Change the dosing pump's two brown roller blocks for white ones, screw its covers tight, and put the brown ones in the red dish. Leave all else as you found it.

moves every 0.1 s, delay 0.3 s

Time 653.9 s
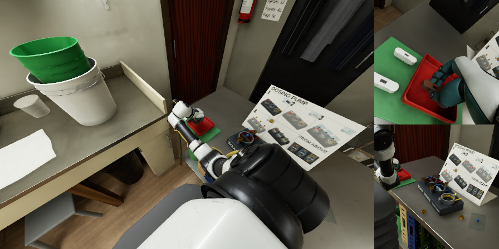C551 R514661386507600505580491559010t515533624i524559626m507559625r490543556l478542551e526629297 E460550

hold
R499499499
R500499499
Rt502515495i498491497m499493497
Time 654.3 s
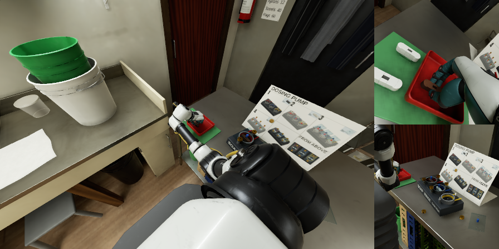C551 R514666386507600505580491559010t515533624i524559626m507559625r490543556l478542551e526629296 E460550

Rt501505499i499497499m500498499
Rt500499500i500501500m500501500
Rt500497500i500503500m500503500
R499497499t500496500i500505500m500505500
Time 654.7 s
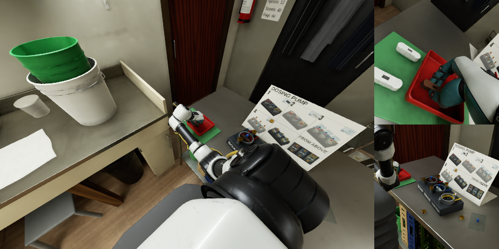C551 R514666386507600505580491559011t515533624i524559626m507559625r490543556l478542551e526629296 E460550

R499488499t500490500i500513499m500511500r500498504l500499504
R499478503t500493500i500510499m500509500r500499503l500499503
R496476518500498500500i500506500r500498507l501498506
R492480534500496500500m500501500r500499504l501499503
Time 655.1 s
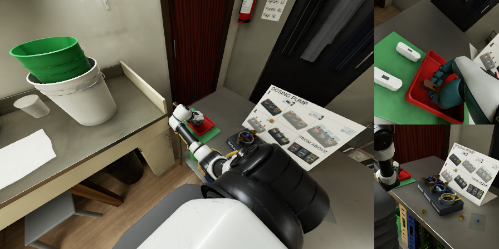C551 R514666386507600505580491559017t515530624i523562626m507562625r490543556l478542551e526629296 E460550

R491486541500495500500l500500503
R491490540500495500500r500500502l500500502
R492493533500495500500r500500502
R494493525501496500500
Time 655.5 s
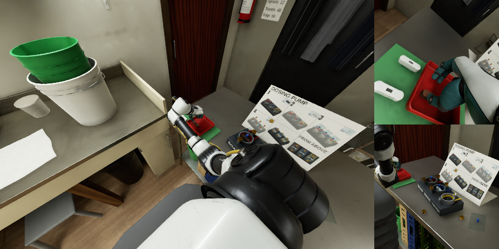C551 R512658393507600505578491561033t515523624i524571625m507571625r490541562l478540556e523625303 E460550

R496494518r500500502l501500501
R498495512501498500500r500500502l501500501
R499497506
hold
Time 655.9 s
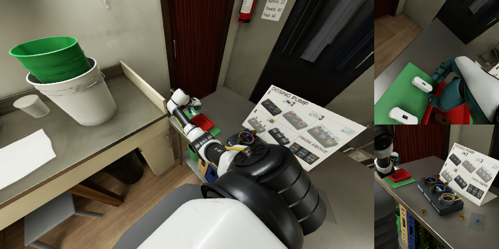C551 R509655407507600505574492567033t515523624i523571626m507570625r490540564l478540558e517617312 E460550

hold
hold
hold
hold
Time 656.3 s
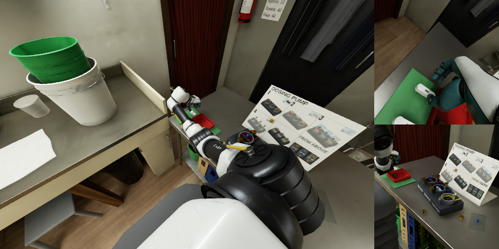C551 R509654411507600506573491568033t515523624i523571626m507570625r490540566l479540559e515614315 E460550

R499498498
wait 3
R502507499500501501500
R504516499500502501500
R504519498500502500500
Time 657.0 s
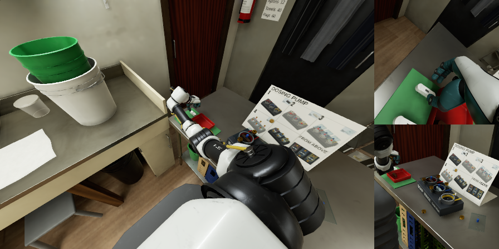C551 R509654411507600506573491568033t515523624i523571626m507570625r490540566l479540559e515614315 E460550

R502516498
R500512498
R500509498
hold
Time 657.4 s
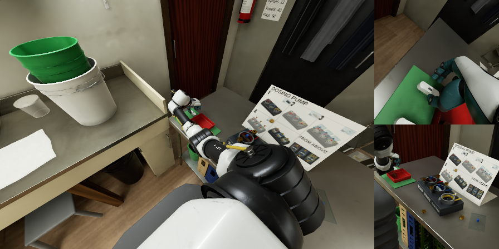C551 R510661411506600505575492566033t515523624i523571626m507570625r490540566l479540559e515615315 E460550

hold
hold
R500498499
Rt500505500i500493499m500495500
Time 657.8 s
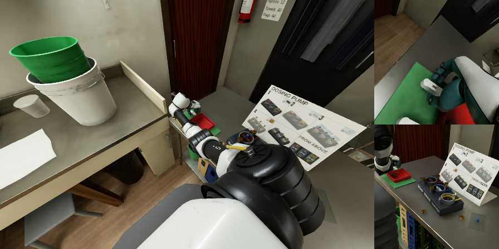C551 R510665411506600505575492566033t515523624i523571626m507570625r490540566l479540559e514615315 E460550

Rt500511500i500487499m500489500
Rt500511500i500488500m500489500
Rt500509500i500496500m500495500
Rt500498500m500498500
Rt501505498i499497499m499497499r500500499
Rt501513495i499492497m499493496r500500497l500500498
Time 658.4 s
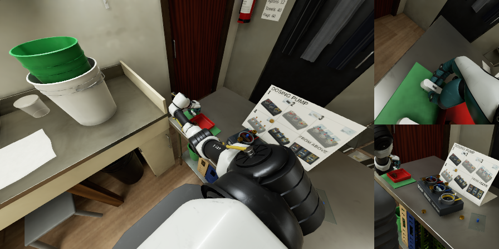C551 R510665411506600505575492566015t515531624i524561625m507561625r490540566l479540559e514615315 E460550

Rt502520493i498490497m499491496
R500497498r500500497l501500497
R500492498i499490497r500500497
R500485498l501501498
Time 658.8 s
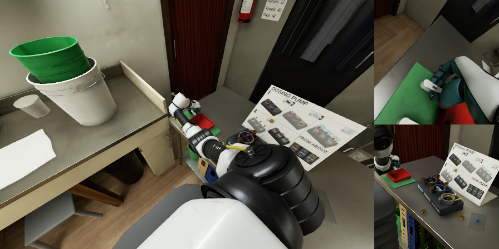C551 R510665411506600505575492566012t515532624i523560625m506560625r490540565l479540559e514615315 E460550

R500476499m500491496r500500497l500500498
R500470499l500500498
R500464499t502519493r500501497l500500498
R500461499
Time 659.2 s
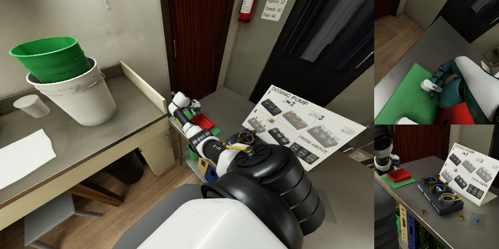C551 R510662411506600505575492566011t515533624i524559625m506559625r490540561l479540556e515615315 E460550

R500463499r500501498l500501498
R500468498
R500474498r500501498l500501498
R500478499
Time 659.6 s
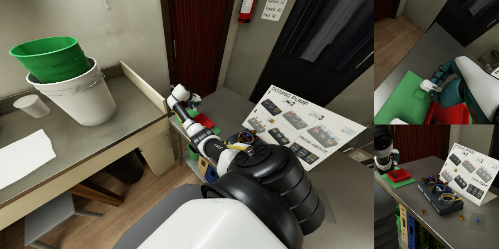C551 R510649411506600506575492566011t515533624i524559625m507559625r490541558l478540553e516614316 E460550

R500482499
R500486498r500502499
R500491498
hold
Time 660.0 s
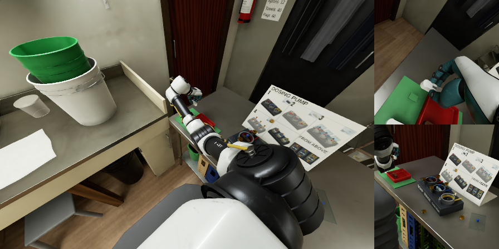C551 R510638411506600506575492566011t515533624i524559625m507559625r490542556l478541551e516612318 E460550

hold
hold
B500500498
B501501493
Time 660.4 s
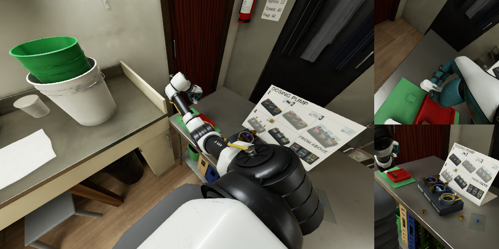C551 R510635411506600505575492566011t515533624i524559625m507559625r490543556l478541551e516611319 E460550

B501503484
B502504475
B503505466
B504506457
B505507450
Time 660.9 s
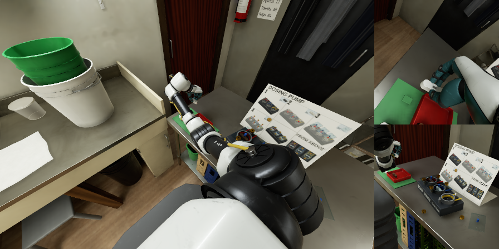C551 R510635411506600505575492566011t515533624i524559625m507559625r490543556l478541551e515611319 E460550

B505508443
B506509436
B506510431
B507511426
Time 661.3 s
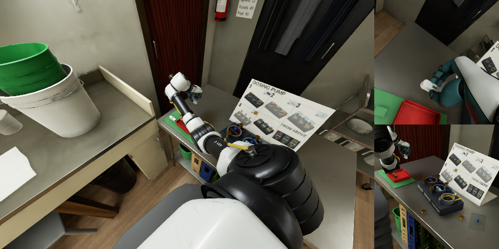C551 R510635411506600505575492566011t515533624i524559625m507559625r490543556l478541551e514611319 E460550

B507511421
B508512417
Ri497490496m499492497 B508512416
B508512414
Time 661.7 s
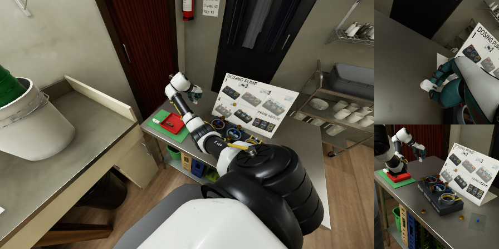C551 R510635411506600505575492566011t515533624i524559625m507559625r490543556l478541551e514611319 E460550

B508512414
B508512415
B508512417
B508512419
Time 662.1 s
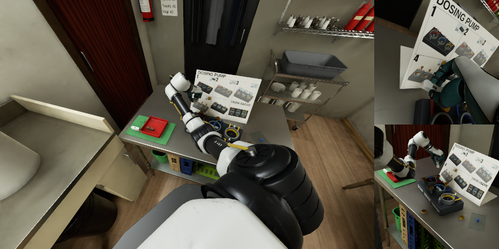C551 R510635411506600505575492566011t515533624i523559625m506559625r490543556l478541551e514611320 E460550

B507511422
B507510426
B506510432
B505509438
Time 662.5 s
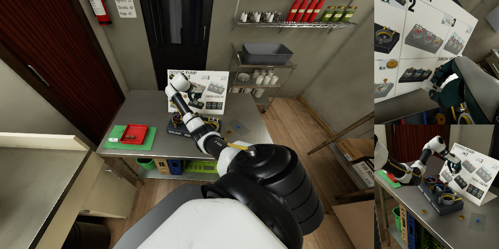C551 R510635411506600505575492566011t515533624i523559625m506559625r490543556l478541551e514611319 E460550

R499498498 B505508445
B505507452
B504506459
B503504467
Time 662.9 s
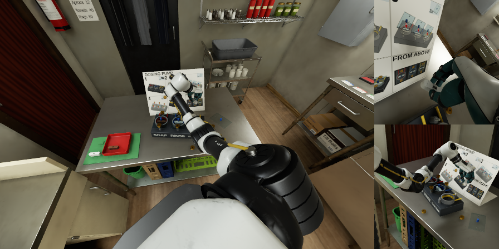C551 R510635411506600505575492566011t515533624i523559625m506559625r490543556l478541551e515611319 E460550

B502503476
B501502485
hold
hold
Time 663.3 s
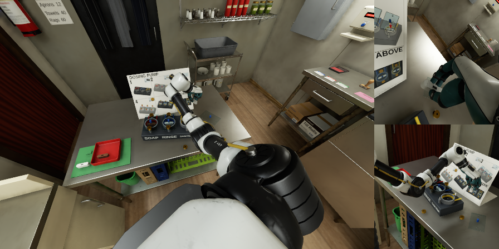C551 R510635411506600505575492566011t515533624i523559625m506559625r490543556l478541551e516611319 E460550

hold
hold
R493499487500490500500
R487500473500479500500
R482502461501469500500
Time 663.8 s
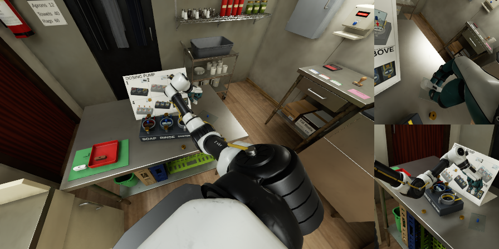C551 R510635411506600505575492566011t515533624i523559625m506559625r490543556l478541551e516611319 E460550

R479502456501464500500
R477503454500462500500
R477503456500463500500t502518494
R479504461500467500500
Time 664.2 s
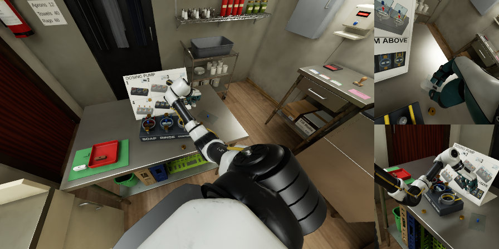C551 R505636402505600507555491583011t515533624i523559625m506559625r490544556l478541551e522620310 E460550

R483507468499473500500
R489512481499483501500
R495516492
R499514499
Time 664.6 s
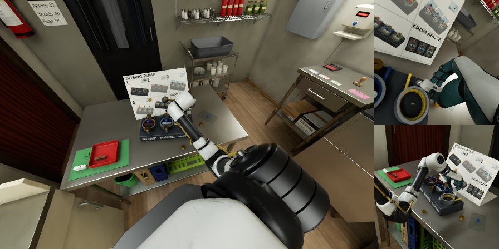C551 R496638385501600510508490599011t515533624i523559625m506559625r490544556l478541551e533629296 E460550

R499510500500500500500
R499505499
hold
hold
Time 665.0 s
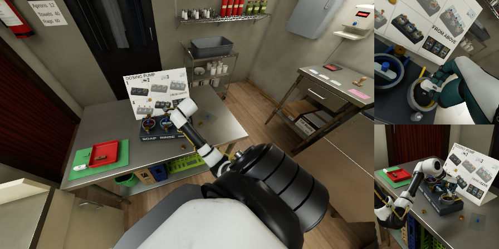C551 R494644380499600509493491599011t515533624i523559625m506559625r490544556l478541551e537631291 E460550

hold
R500503498500499500500
R501508498500498500500
R501509498
R500506498
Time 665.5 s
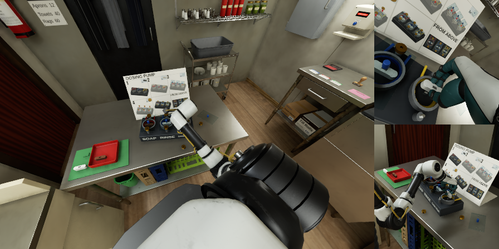C551 R493646380499600509493491599011t515533624i523559625m506559625r490544556l478541551e537631291 E460550

hold
hold
hold
R499500500
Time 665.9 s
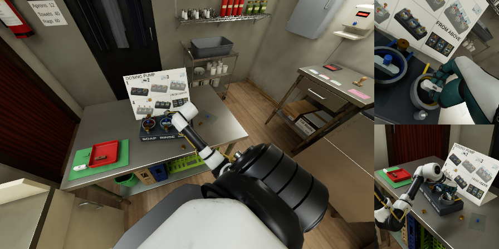C551 R494649380499600509491491599011t515533624i523559625m506559625r490544556l478541551e538632289 E460550

R499501500500499500500
R499502500
R500502499
R500502498
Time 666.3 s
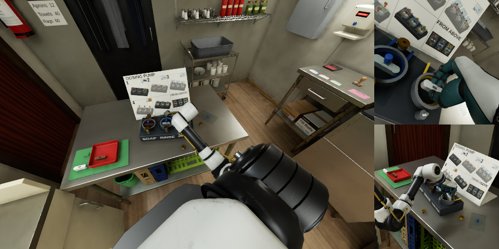C551 R494650380499600509491491599011t515533624i523559625m506559625r490544556l478541551e538632289 E460550

R500502497
R499503499t501518494m500492496
R499503501
R499504500
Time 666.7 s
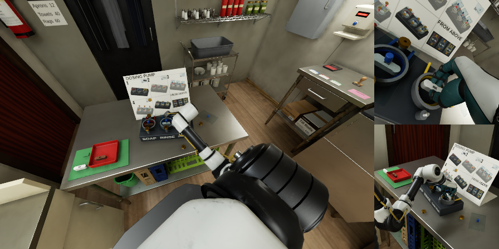C551 R494650380499600509490491599011t515533624i523559625m506559625r490544556l478541551e539632289 E460550

R500505499
R500505498
hold
hold
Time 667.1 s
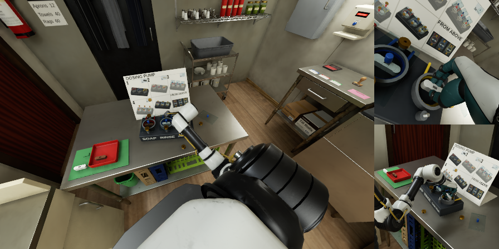C551 R494651381499600509490491599010t514533624i523559625m507559625r490544556l478541551e538632289 E460550

R500502499
R500498498
R500496499
R499495499
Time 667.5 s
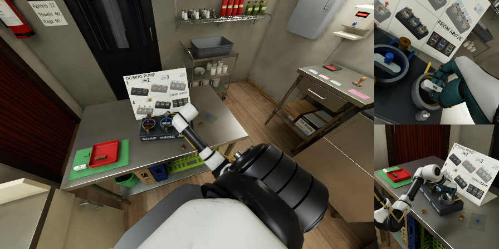C551 R494651380499600509490491599010t514533624i523559625m507559624r490544556l478541551e539632289 E460550

R499494499
hold
hold
hold
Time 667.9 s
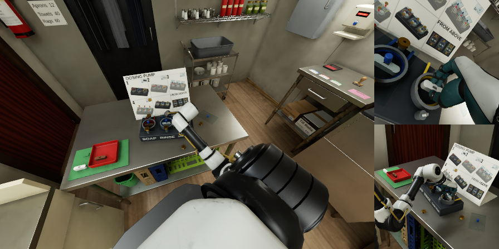C551 R494650380499600508490492599011t514533624i523558625m507559624r490544556l478541551e539632289 E460550

hold
hold
R500499500
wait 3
R499499498501502500500
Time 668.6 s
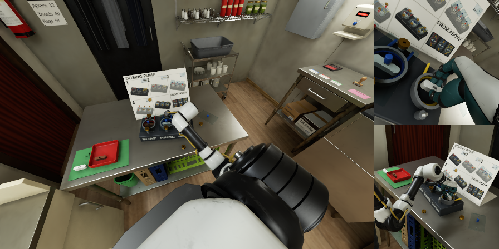C551 R494649380499600508490491599011t514533624i523558625m507559624r490544556l478541551e539632289 E460550

R499499497501503500500
R499500497
R499500498
R499502499
R499503499
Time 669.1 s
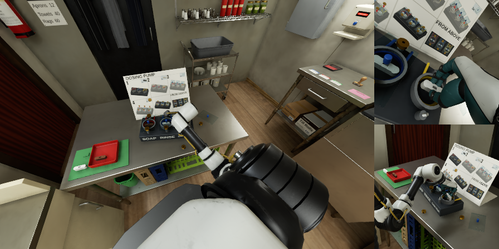C551 R494650380499600509492491599011t514533624i523558625m507559624r490544556l478541551e538632288 E460550

R500502498
R500500498
R499500500
R499500501
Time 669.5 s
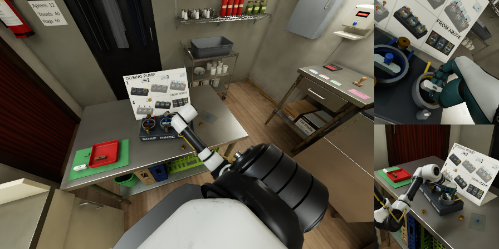C551 R494651380499600509493491599011t514533624i523558625m507559624r490544556l478541551e537632288 E460550

R499500500t503518494
R500501499
hold
hold
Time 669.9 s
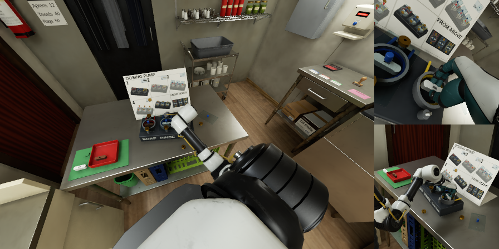C551 R494652380499600509493491599011t514533624i523558625m507559624r490544556l478541551e537632288 E460550

R499498499
hold
hold
hold
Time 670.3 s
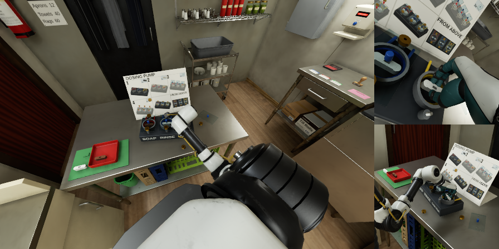C551 R494652380499600509493491599011t515533624i523559625m507559624r490544556l478541551e538632287 E460550

R499501499
R499503499
R500504499
R500503499
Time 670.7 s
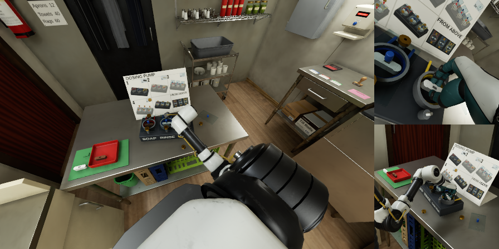C551 R494652380499600509493491599011t515533624i523559625m507559624r490544556l478541551e538632287 E460550

hold
hold
Rt502514496i499493498m499494498
Rt501505499i500498499m500498499
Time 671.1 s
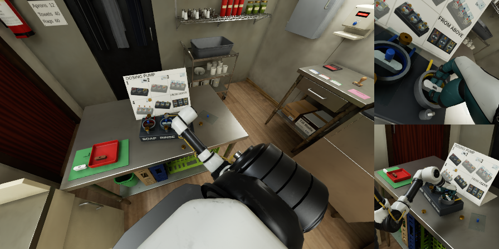C551 R494654380499600509493491599011t515533624i523559625m507559624r490544556l478541551e538633287 E460550

Rt500499500i500501500m500501500
R499498499t500497500i500503500m500503500
R499488499499500500500t500495500i500504500m500504500
R500475500498500500500
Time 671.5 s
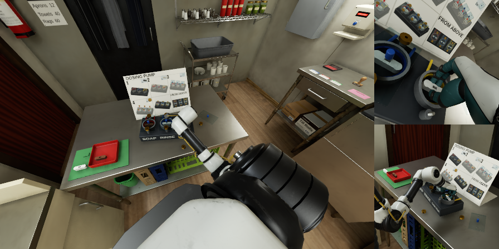C551 R494654380499600509493491599012t515532624i523559625m507560625r490544556l478541551e538633287 E460550

R507462504498499499500t500498500i500503500m500503500r500499502l500499501
R515459509498497499500i500502500m500502500r500498504l500499503
R529471518498493500500i500502500m500502500r500496505
R540487525498491500500r500498506l501499506
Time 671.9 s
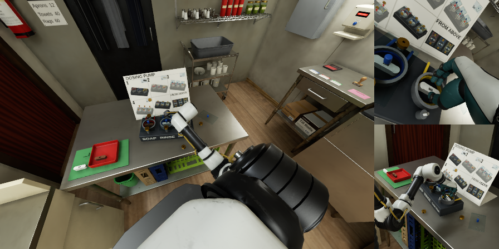C551 R494648380499600508493492599020t515528624i523563625m507564625r490543556l478541551e538632289 E460550

R547499528498490500500r500499504l501500504
R546504528498489500500t500499500r500499503
R544512526498489500500r500500502l500500502
R540521525498489500500r500500502
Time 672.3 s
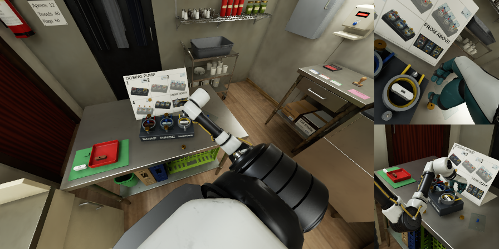C551 R507639388500600505483495598023t515528624i523565625m507566625r490540562l478540556e556621301 E460550

R535527522499490500500
R531529520499491499500r500500502l500500501
R525526516499493499500
R519520512500494500500
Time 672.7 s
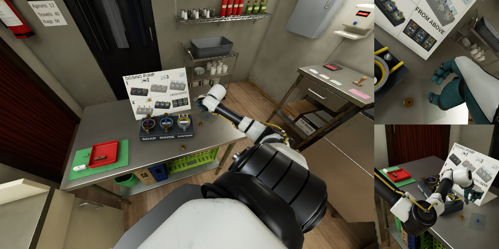C551 R524646399499600501467499594024t515527624i523566625m507566625r490540565l478540558e577602308 E460550

R514514508501496500500l501499501
R510509505501497500500
R505504501
R501500500
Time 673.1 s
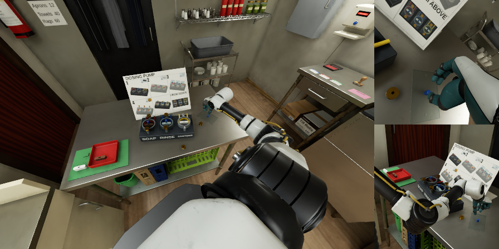C551 R535656405500600500458500591024t515527624i523566625m507566625r490540566l478540559e576601309 E460550

hold
hold
R499508499
R499518499
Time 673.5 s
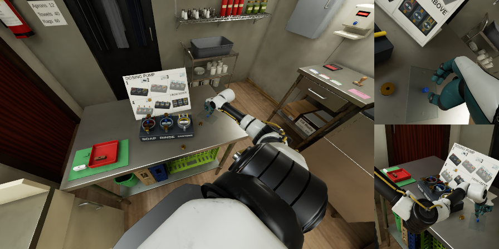C551 R537658406500600500456500590024t515527624i523566625m507566625r490540566l479539560e576602309 E460550

R499521499
R499517499500499499500
R499512499
R499508499500500500500
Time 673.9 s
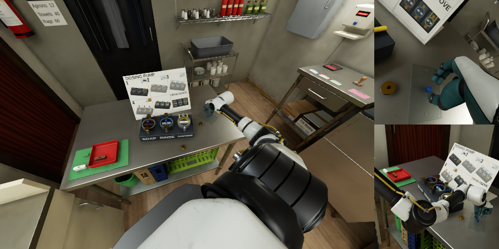C551 R537663406500600500456500590024t515527624i523566625m507566625r490540566l479539560e573604309 E460550

R500504499
hold
hold
hold
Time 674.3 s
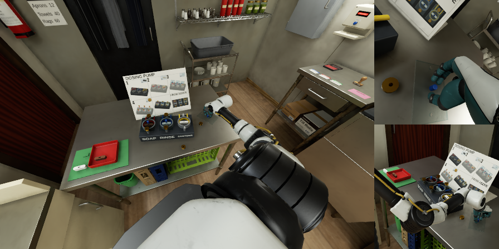C551 R537668406500600500456500590024t515527624i523566625m507566625r490540566l479539560e570608308 E460550

hold
hold
R499497498
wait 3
Rt500504500i501496500m500496500
hold
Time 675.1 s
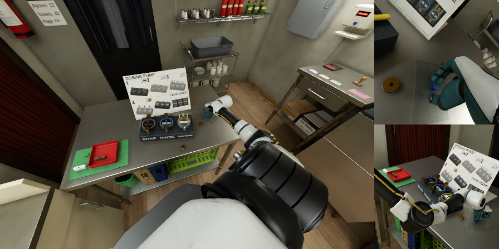C551 R537668406500600500456500590024t515527624i523566625m507566625r490540566l479539560e570608308 E460550

Rm500496500
Rt500503500i500496500m500496500
Rt500503500i500496500m500496500
Ri500496500m500496500
Rt500503500i500496500m500495500
